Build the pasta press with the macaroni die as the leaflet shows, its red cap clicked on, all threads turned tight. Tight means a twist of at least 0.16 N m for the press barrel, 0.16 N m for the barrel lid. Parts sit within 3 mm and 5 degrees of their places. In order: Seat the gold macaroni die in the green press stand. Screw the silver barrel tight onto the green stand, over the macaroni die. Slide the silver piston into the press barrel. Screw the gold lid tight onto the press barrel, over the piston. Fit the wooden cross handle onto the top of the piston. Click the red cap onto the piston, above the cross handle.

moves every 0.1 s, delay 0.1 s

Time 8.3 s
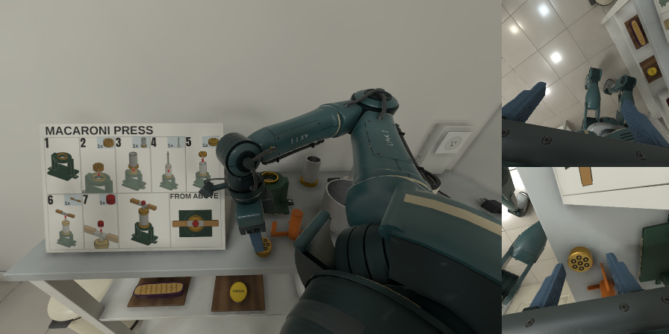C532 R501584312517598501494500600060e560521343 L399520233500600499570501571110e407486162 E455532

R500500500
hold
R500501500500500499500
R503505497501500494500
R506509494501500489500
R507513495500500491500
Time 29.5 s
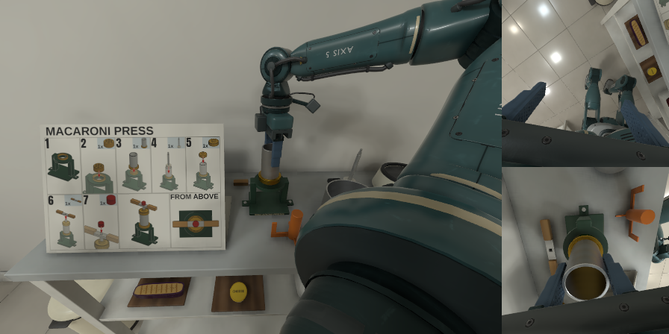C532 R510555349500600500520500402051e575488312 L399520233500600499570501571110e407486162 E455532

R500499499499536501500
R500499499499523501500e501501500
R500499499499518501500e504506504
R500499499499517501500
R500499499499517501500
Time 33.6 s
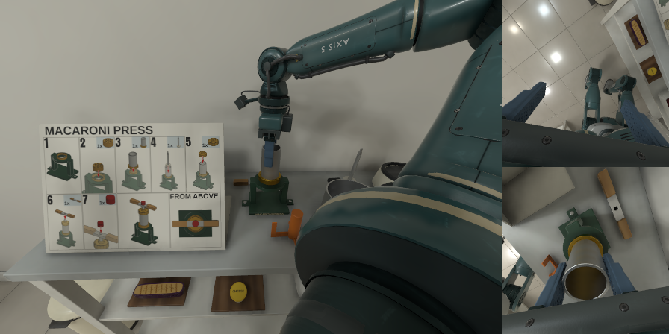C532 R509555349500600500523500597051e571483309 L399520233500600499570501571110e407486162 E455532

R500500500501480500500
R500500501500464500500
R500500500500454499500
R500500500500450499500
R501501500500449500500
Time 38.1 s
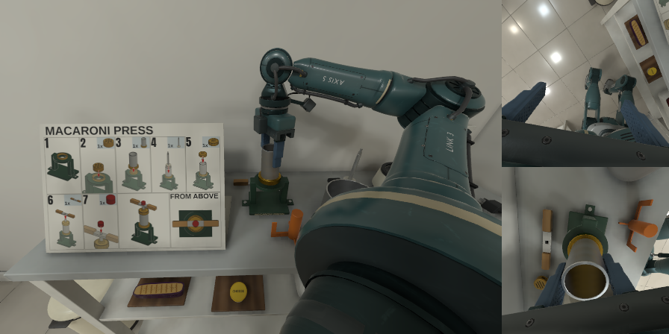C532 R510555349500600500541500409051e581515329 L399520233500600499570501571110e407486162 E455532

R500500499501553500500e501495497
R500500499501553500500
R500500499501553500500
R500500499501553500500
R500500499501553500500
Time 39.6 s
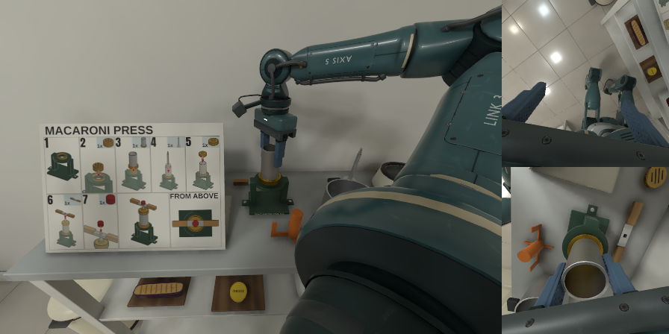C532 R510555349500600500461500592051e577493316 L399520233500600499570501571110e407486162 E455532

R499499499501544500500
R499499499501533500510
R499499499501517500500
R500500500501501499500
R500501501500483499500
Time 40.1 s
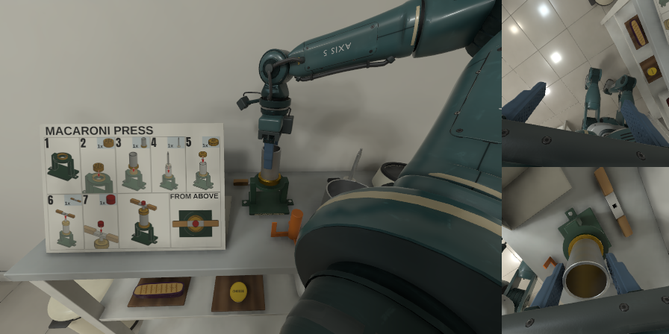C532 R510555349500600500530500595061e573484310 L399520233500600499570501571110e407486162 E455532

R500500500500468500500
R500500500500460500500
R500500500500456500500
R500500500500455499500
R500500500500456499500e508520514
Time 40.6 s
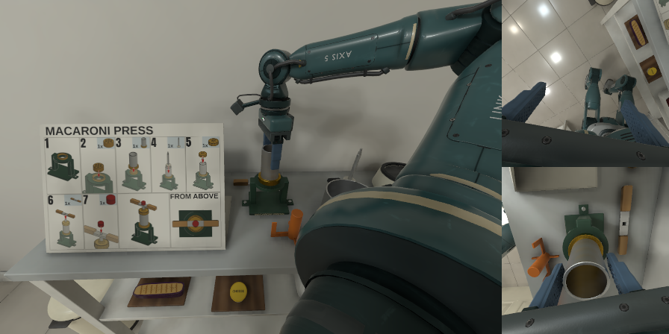C532 R510555349500600500480500598061e576491315 L399520233500600499570501571110e407486162 E455532

R500501500500461500500
R500501500500469500460
R500500500500483500460
R500500500500496500460
R501500500500501500460
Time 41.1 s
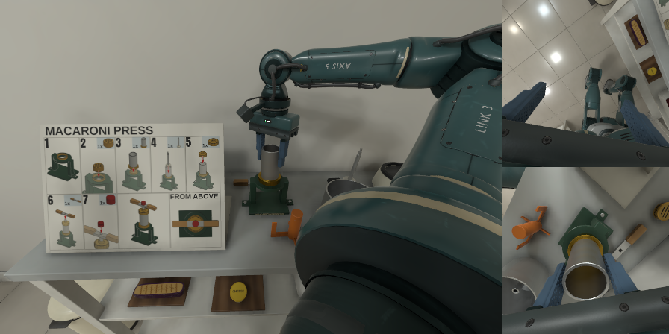C532 R510555349500600501420499561051e579499320 L399520233500600499570501571110e407486162 E455532

R500500500500501500490
R500500500500500500490
R500500500500500500490
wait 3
R500500500500514500500
R500500500500527500500
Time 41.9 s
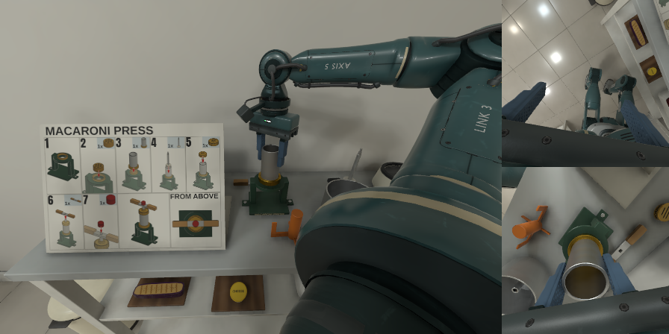C532 R510555349500600500421500561051e579499320 L399520233500600499570501571110e407486162 E455532

R500500500500534500500
R501500500500537500500
R501500500501532501500
R501500500501525501500
R500500500501518501500
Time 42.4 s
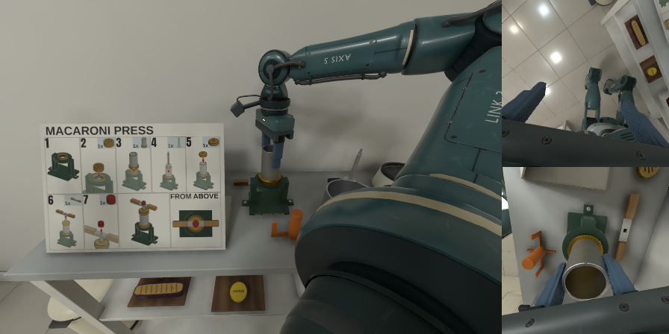C532 R510556349500600500464500593051e577492315 L399520233500600499570501571110e407486162 E455532

R500500500501513501500
R500500500501508500500
hold
hold
R501500499501500500512
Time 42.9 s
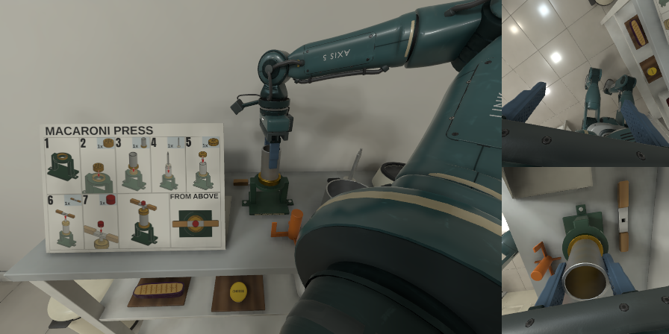C532 R510556349500600500489500599051e575489314 L399520233500600499570501571110e407486162 E455532

hold
hold
hold
R500498501
R500488500
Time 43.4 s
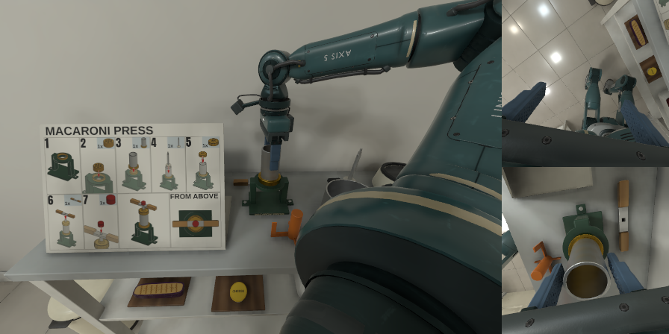C532 R510556349500600501489499599063e575489313 L399520233500600499570501571110e407486162 E455532

R500477500e502498496
R504464500
R511458502499500501468
R528469508
R546487515
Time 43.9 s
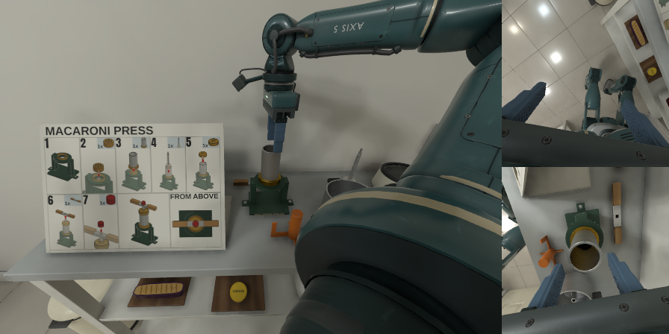C532 R512541350500600501489499599061e577487310 L399520233500600499570501571110e407486162 E455532

R556502519
R558511520
R559514520
R559514520
R559513521
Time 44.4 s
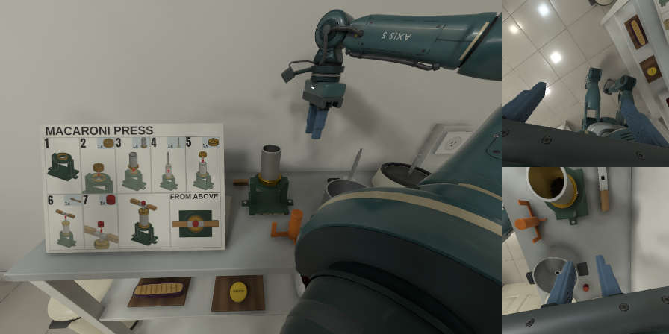C532 R541541360499600500489500599031e592499305 L399520233500600499570501571110e407486162 E455532

R559513521
R559514522
R559514522
R556515521
R550516519
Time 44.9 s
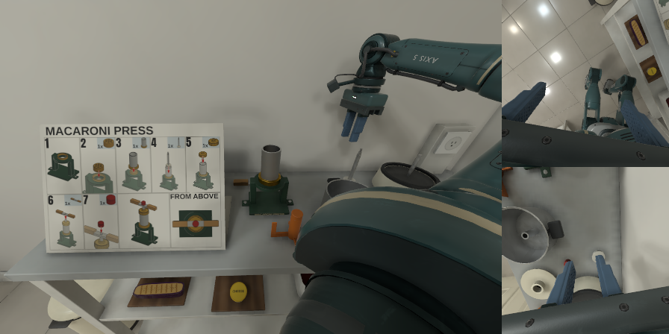C532 R570547371499600500489500599031e598507301 L399520233500600499570501571110e407486162 E455532

R535516513
R519515507
R508509504
hold
hold
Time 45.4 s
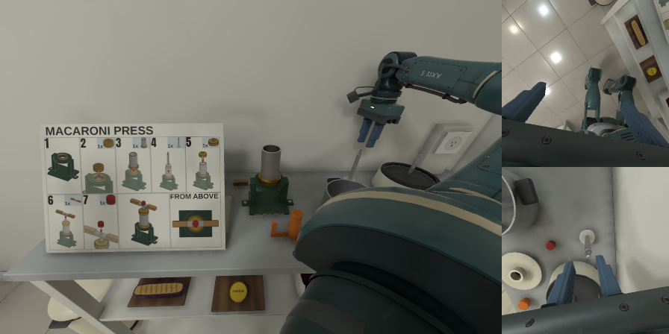C532 R589555378499600500488500599031e598510303 L399520233500600499570501571110e407486162 E455532

hold
R499510502
R499520504
R499527503e503509503
R500529501e504510501
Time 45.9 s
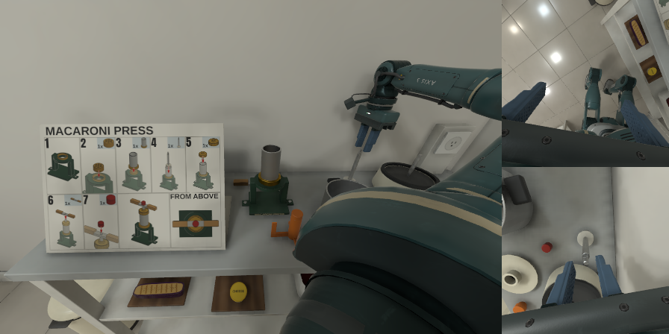C532 R589561379500600500489500599031e599511304 L399520233500600499570501571110e407486162 E455532

R500526500
R500521500
R500512500
hold
hold
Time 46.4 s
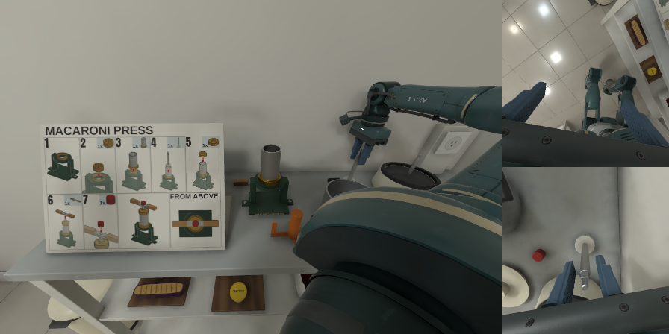C532 R589572379500600500488500599031e600515304 L399520233500600499570501571110e407486162 E455532

hold
R500500500500501500469
hold
hold
hold
hold
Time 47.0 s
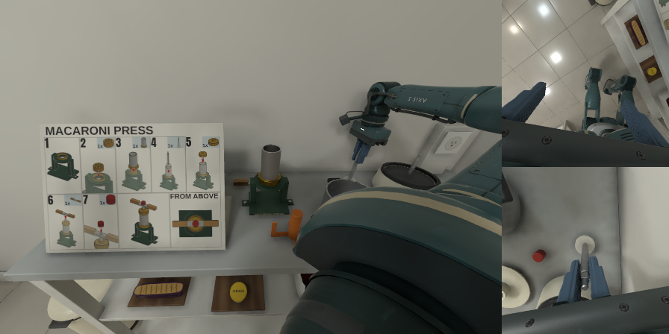C532 R589572379500600500489500599013e600514304 L399520233500600499570501571110e407486162 E455532

hold
R498494500
R494484498
R484473494500494500500
R470466489500484500500
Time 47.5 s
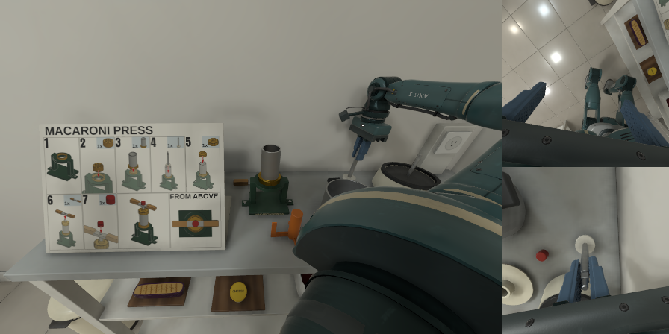C532 R587567378500600500488500599012e600514304 L399520233500600499570501571110e407486162 E455532

R459463485500477500500e499495498
R452464483500474500500
R449465482500473500500e493488502
R449465482500474500500e486475501
R448464481500474501500e482471502
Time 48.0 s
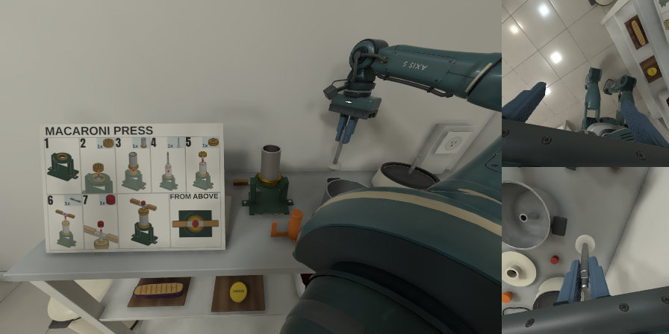C532 R563547369501600501446500584012e598509303 L399520233499600499570501571110e407486162 E455532

R447464481500473501500e478468501
R447465482500473500500e476471504
R447465481500474500500e476476508
R447465481499474501500e474478509
R447465482500473501500e471478510
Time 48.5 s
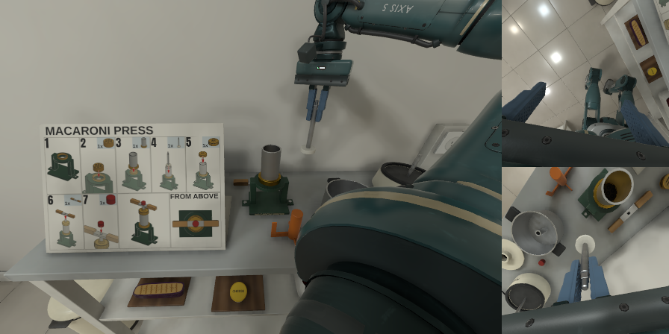C532 R534528359501600500412501547012e586493305 L399520233499600499570501571110e407486162 E455532

R448471482500472501500e472484512
R452482483500470501500
R464497488500473501500
R480509494500482501500
R494512499499490500500
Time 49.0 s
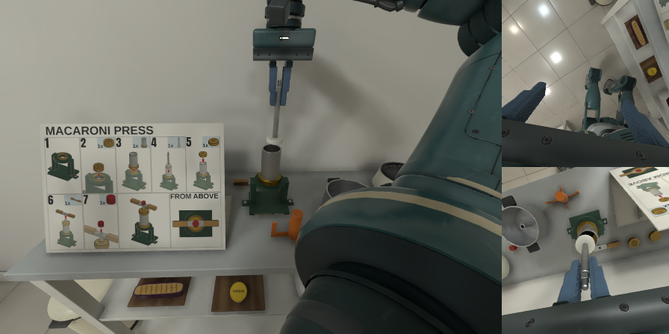C532 R510519350500600501400500498012e572485311 L399520233500600499570501571110e407486162 E455532

R499507501
hold
hold
hold
R500503500
R500507501
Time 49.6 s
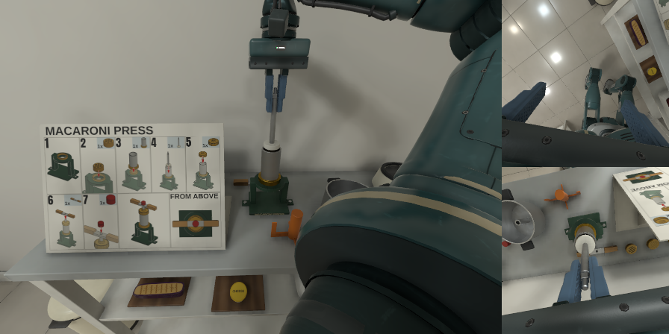C532 R510522350500600500400500492012e572486312 L399520233500600499570501571110e407486162 E455532

R500513501
R500518500
R500525500
R500530500
R500529500
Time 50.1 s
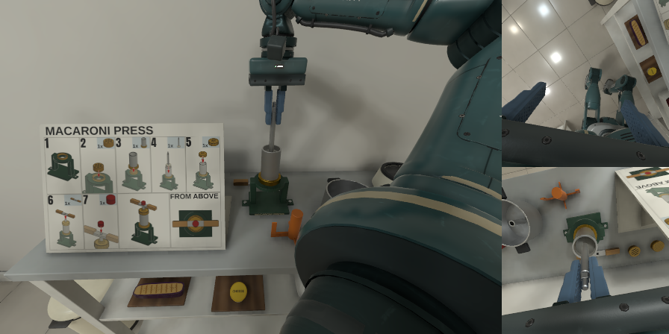C532 R510529350500600500400500492012e574489314 L399520233500600499570501571110e407486162 E455532

R500525500
R500518500
R500510500
hold
hold
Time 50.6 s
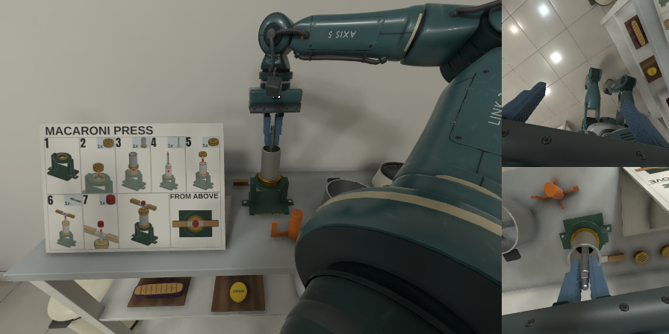C532 R509543350500600500400500492012e577493317 L399520233500600499570501571110e407486162 E455532

hold
R500501500500500500513
hold
hold
hold
R500497500500500500535
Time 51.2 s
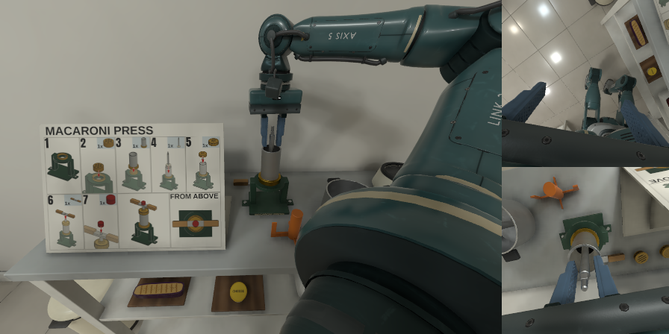C532 R510543350500600500400500492025e577493317 L399520233500600499570501571110e407486162 E455532

R500492500
R500489500
R500489500
R500492500
hold
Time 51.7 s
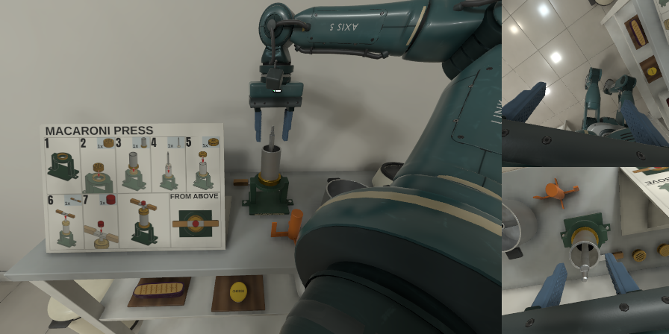C532 R510539350500600500400500492060e576492316 L399520233500600499570501571110e407486162 E455532

R500499500
hold
hold
R500498500 L500498500
R500493500e502496502 L500492500e500493500
R500486500e502488502 L500485500e500484500
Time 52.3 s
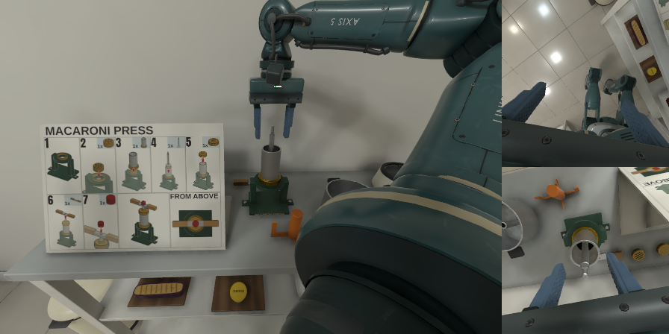C532 R510538350500600500400500492060e576491315 L399519233500600499570501571110e407486162 E455532

R500479500e501480500 L500479500e500479500
R500474500e499477499 L500475500e501478501
R500475500e500478499 L500475500e501478501
R500479500e501480500 L500479500e500479500
R500481500e501480500 L500481500e500480500
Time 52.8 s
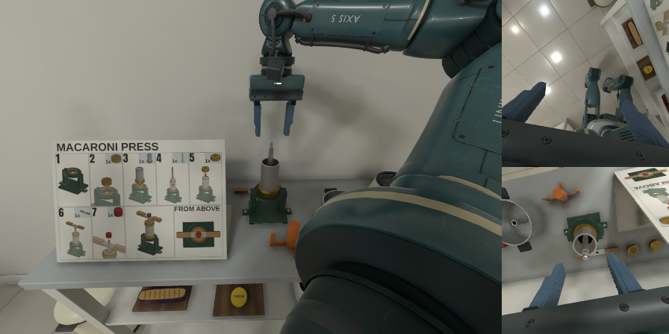C532 R510536350500600500400500492060e576491316 L399518233500600499570501571110e407486163 E455532

R500481500e500480499 L500481500e500480500
R500481500e500480499 L500481500e500480500
R500480500e501481500 L500481500e500480500
R500482500e501481500 L500482500e499481500
R500488500e502483501 L500487500e498483499
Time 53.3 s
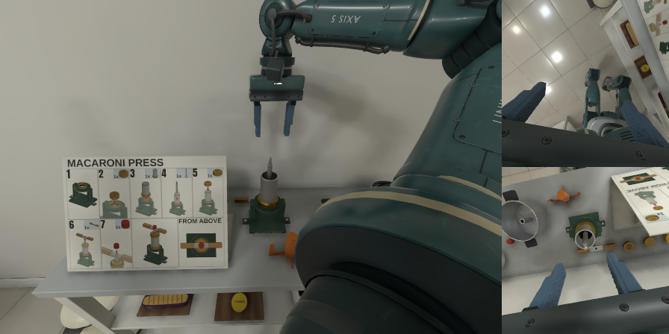C532 R510537350500600500400500492060e576492316 L399518233500600499570501571110e407487163 E455532

R500495500
hold
hold
hold
hold
B501501501
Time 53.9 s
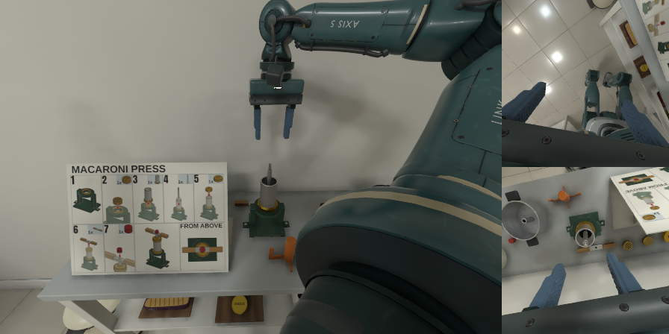C532 R510538350500600500400500492060e576492316 L399520233500600499570501571110e407486162 E455532

B505504508
B513512521
B521520535
B528527546
B532530552
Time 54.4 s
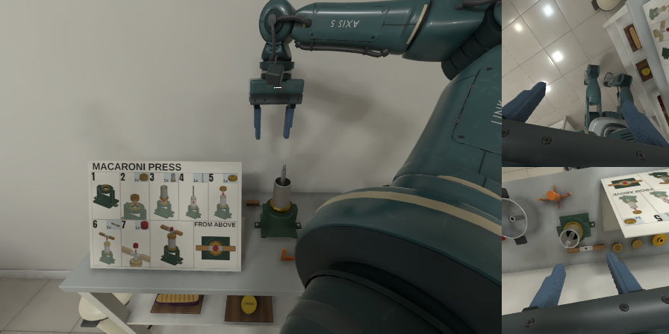C532 R509538350500600500400500492060e576492316 L399520233499600499570501571110e406486162 E455532

B533531554
B531530552
B527526545
B520519533
B512511519
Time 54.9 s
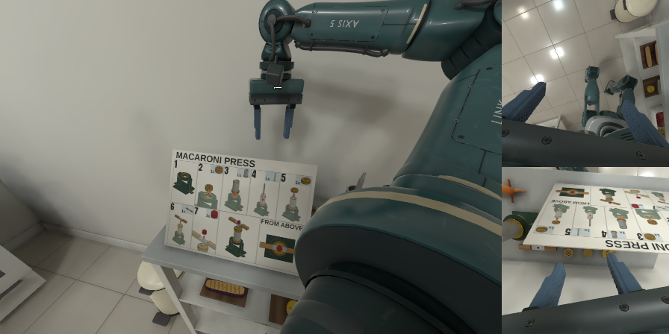C532 R510538350500600500400500492060e573492317 L399520233500600499570501571110e406486161 E455532

hold
hold
hold
hold
hold
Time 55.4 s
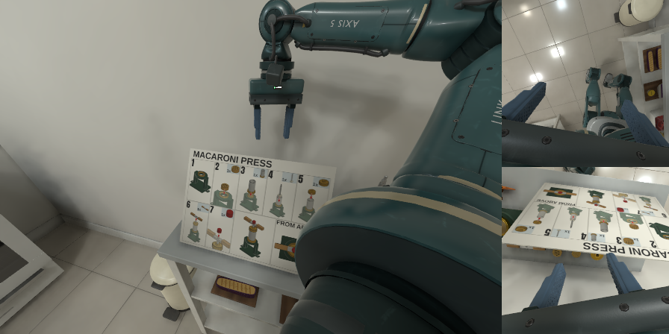C532 R510538350500600500400500492060e576492316 L399520233500600499570501571110e406486162 E455532

hold
hold
R498505508500499500517
R496510517500496500500
R494516524500484501500
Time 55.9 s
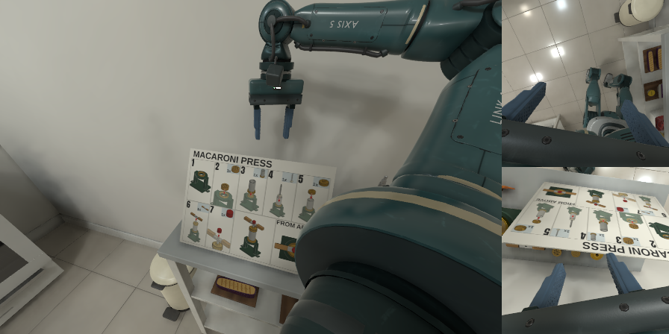C532 R509539351500600500400500491061e575492317 L399520233500600499570501571110e407486162 E455532

R493521530500471501500
R492528537500464501500
R490534541500463502500
R491541539500464502500
R492546533501464502500
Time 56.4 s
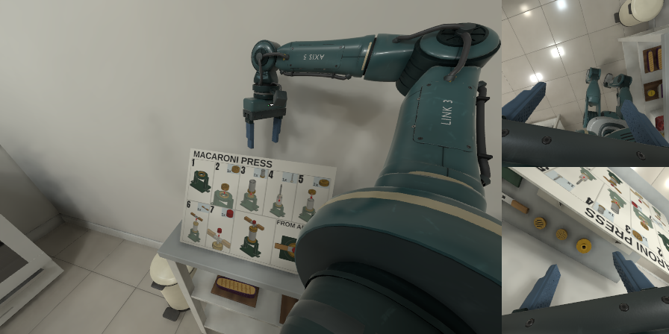C532 R505552369498600499418498443077e569499328 L399520233500600499570501571110e407486162 E455532

R494547524501464502500
R496546517501464502500
R497547511502465502500
R497547507502467502500
R498547504501468502500
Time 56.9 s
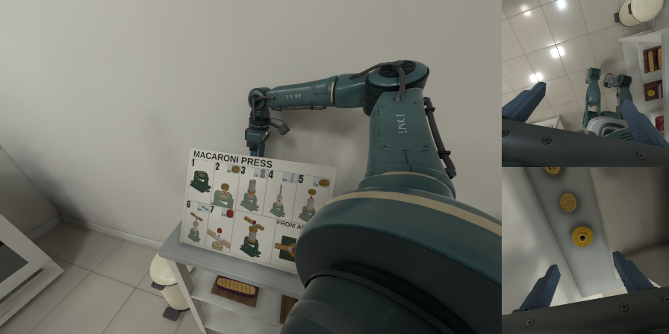C532 R502579381496600498473497404077e563510338 L399520233500600499570501571110e407486162 E455532

R499547502501469502500
R500545500501472502500
R500540500501475502500
R500530500501482502500
R500519500501489501500
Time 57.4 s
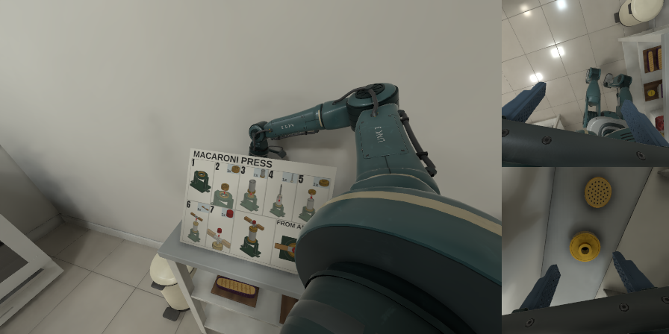C532 R502602382495600497524499403077e560519343 L399520233500600499570501571110e407486162 E455532

R500508500501494500500
hold
hold
hold
R500500500
R500503500
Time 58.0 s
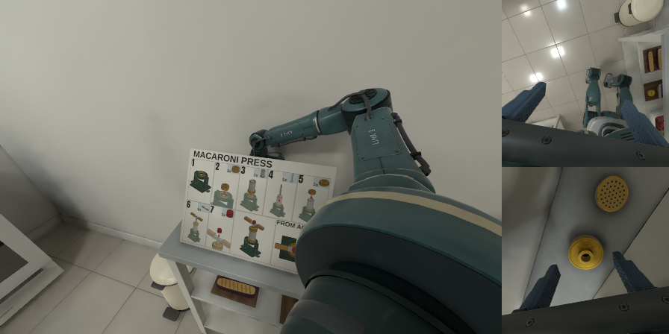C532 R502609382494600498539500408077e559521343 L399520233500600499570501571110e407486162 E455532

R500509500
R499515500
R499519499
R499518499
R499514500e492501503
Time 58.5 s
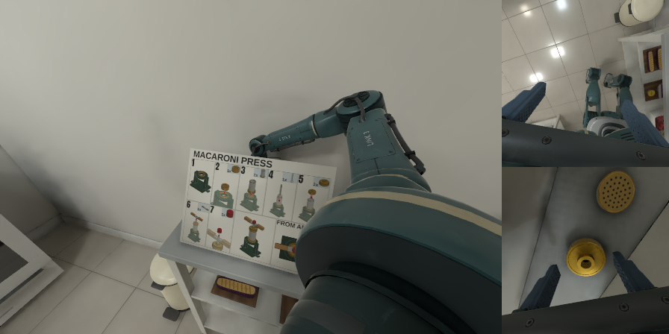C532 R502615382494600497538500408077e557522345 L399520233500600499570501571110e407486162 E455532

R499509500e493499502
Re498499500
hold
R500500500
hold
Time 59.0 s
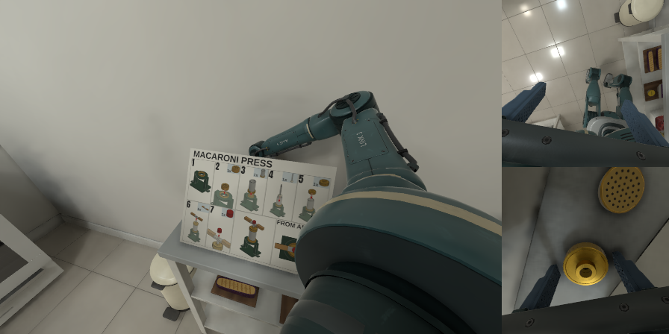C532 R501619382494600498538500408077e555523345 L399520233500600499570501571110e407486162 E455532

R500500500500500500460
R500500500500500500460
R500500500500500500460
R500500500500500500460
R500500500500500500460
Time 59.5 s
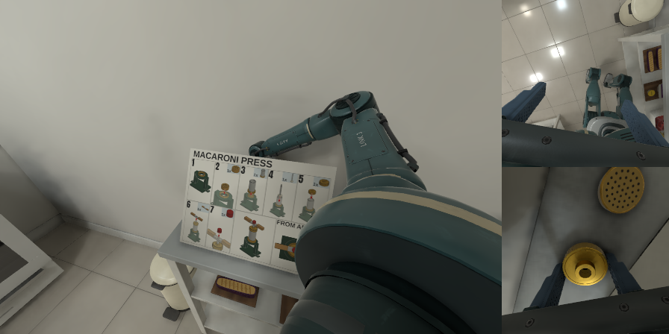C532 R501619382494600498538500408059e555523346 L399520233500600499570501571110e407486162 E455532

R500500500500500500490
R500494500500500500490
R500483500500500500490
R500469500
R500456500
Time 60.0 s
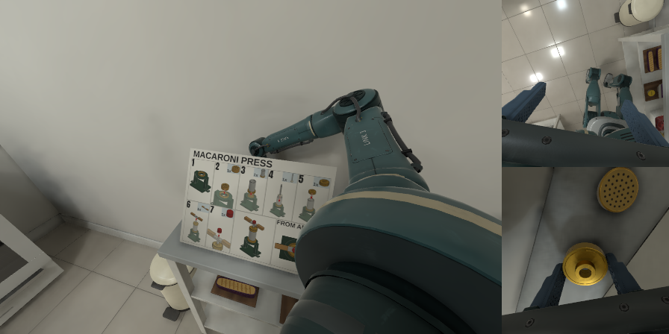C532 R501614382494600498538500408059e556522345 L399520233500600499570501571110e407486162 E455532

R500449500
R500447499
R502448498
R505448497
R511450493500497500500
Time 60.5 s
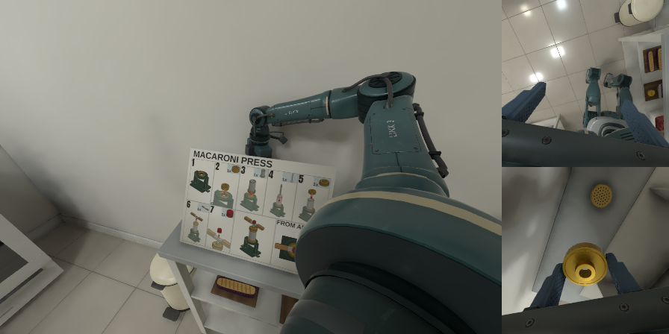C532 R502586382494600498538500408059e563513339 L399520233500600499570501571110e407486162 E455532

R520454487500492500500
R531460481500486500500e535513485
R541467476500482499500e541531485
R538477477500483499500e534539489
R522489486499489499500e516527496
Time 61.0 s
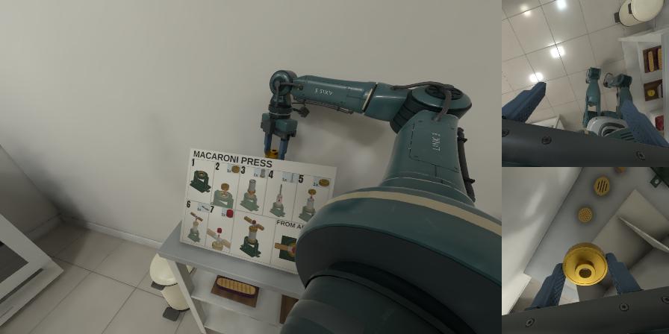C532 R517563373494600498558502419059e579518332 L399520233500600499570501571110e407486162 E455532

R510496493499495499500e505515500
R507498496500497499500e503511500
R507497496500497499500e503511500
R506497496500497500500e503512500
R506497496500497500500
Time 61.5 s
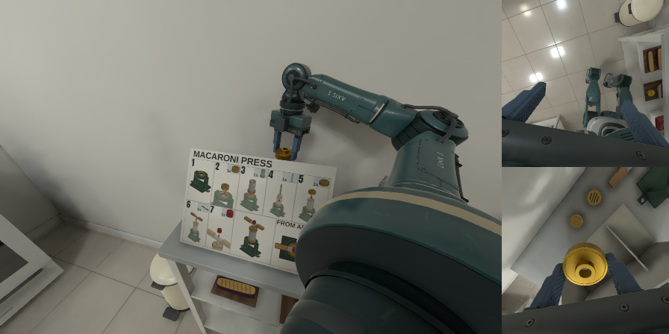C532 R523561369495600497566500425059e584529331 L399520233500600499570501571110e407486162 E455532

R506497496
R506497496500498500500
R506496496500497500500
R505495496500496499500e502498498
R505495496500496499500e506487493
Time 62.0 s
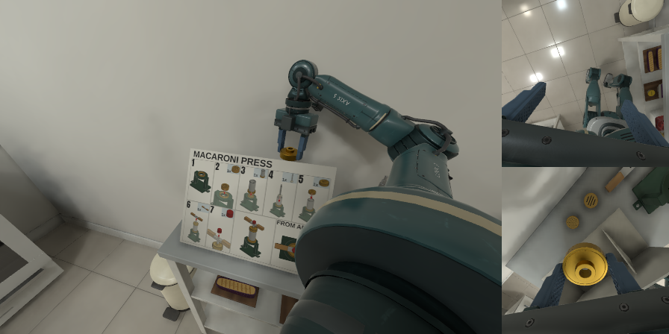C532 R526559367495600496570501428059e585536331 L399520233500600499570501571110e407486162 E455532

R508496495e510487489
R509497495500498501500
R508497496
R510495494500496500500
R525487484500489499500e518470469
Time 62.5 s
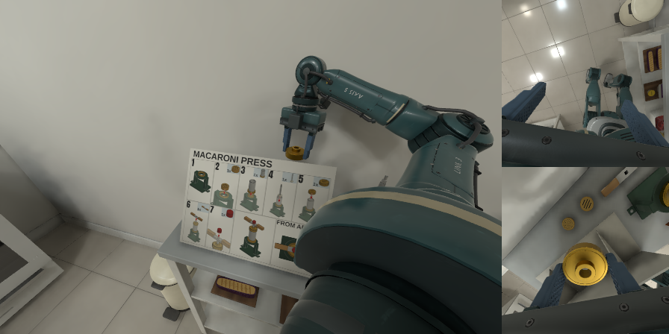C532 R530557364496600496574501432059e590529326 L399520233500600499570501571110e407486162 E455532

R542479474500482500500e525453445
R550474469500479500500e522451433
R550474468500479500500e514461434
R549475468499479500500e512482443
R550476469499478499500e513502455
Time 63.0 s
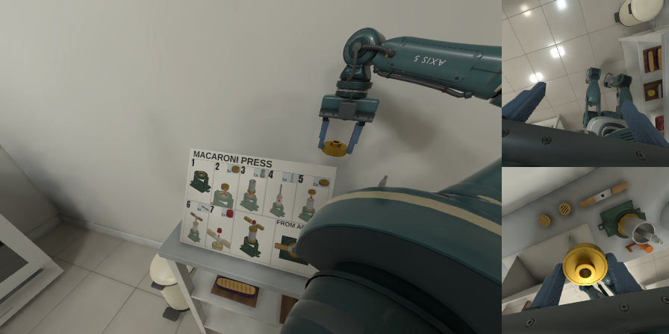C532 R554546350497600496592501462059e600508297 L399520233500600499570501571110e407486162 E455532

R551482469499475499500e514514462
R549493470499473499500e514521466
R536514477499473499500e512526475
R521532487499475499500e510528483
R510532495499482499500
